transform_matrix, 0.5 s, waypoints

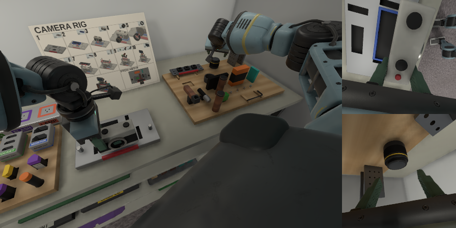R 588 -734 108, 32 -63 -71, 89 46 0, 74. L 492 -51 101, 1 -2 -100, -95 32 -1, 42. Base. Head -42 48. Camera 188 -52 463, 50 -44 -74, -66 -75 0
right matrix: -0.322 0.890 0.323 0.588 0.632 0.456 -0.627 -0.734 -0.705 0.002 -0.709 0.108; gripper: 0.074
left matrix: -0.319 -0.948 0.007 0.492 -0.948 0.319 -0.019 -0.051 0.016 -0.012 -1.000 0.101; gripper: 0.042
base: 0.000 0.000 0.000
head: -0.726 0.840

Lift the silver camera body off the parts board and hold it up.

right matrix: -0.322 0.889 0.324 0.589 0.632 0.457 -0.625 -0.734 -0.705 0.004 -0.710 0.097
left matrix: -0.315 -0.949 0.008 0.492 -0.949 0.315 -0.023 -0.052 0.020 -0.015 -1.000 0.102; gripper: 0.032
head: -0.723 0.840
